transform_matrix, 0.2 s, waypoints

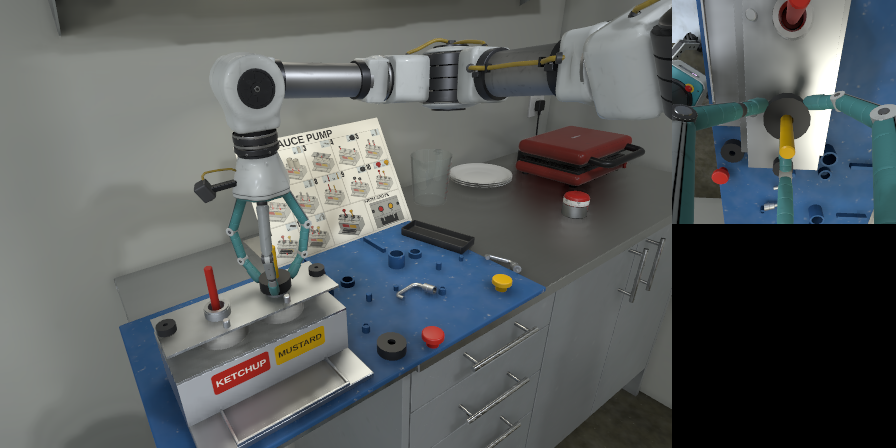R 488 -369 161, 0 0 -100, 9 -100 0, 43, tips 0 -25 199, 26 15 199, -25 17 199. Base. Camera 381 203 525, 1 -90 -43, -100 2 -6
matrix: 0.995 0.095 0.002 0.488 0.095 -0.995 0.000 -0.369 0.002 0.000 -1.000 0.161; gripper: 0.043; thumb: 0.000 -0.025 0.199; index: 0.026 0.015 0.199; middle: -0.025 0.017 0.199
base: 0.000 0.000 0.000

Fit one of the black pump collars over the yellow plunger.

matrix: 0.890 -0.455 0.001 0.490 -0.455 -0.890 0.000 -0.370 0.001 0.000 -1.000 0.159; gripper: 0.029; thumb: 0.000 -0.009 0.195; index: -0.003 0.004 0.190; middle: 0.002 0.002 0.190
